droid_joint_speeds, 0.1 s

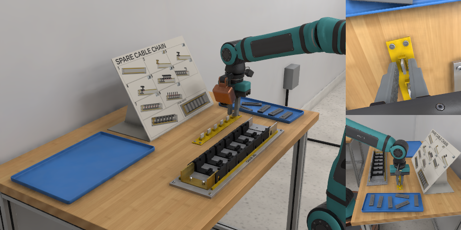R joints 4 -11 120 0 72 -108, 523 -29 877, 0 0 -100, -97 -24 0, 16. Camera -521 1189 1504, 70 -61 -37, -67 -75 -2

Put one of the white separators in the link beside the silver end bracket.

[-0.02, 0.00, 0.01, -0.05, -0.01, 0.03, 1.00]
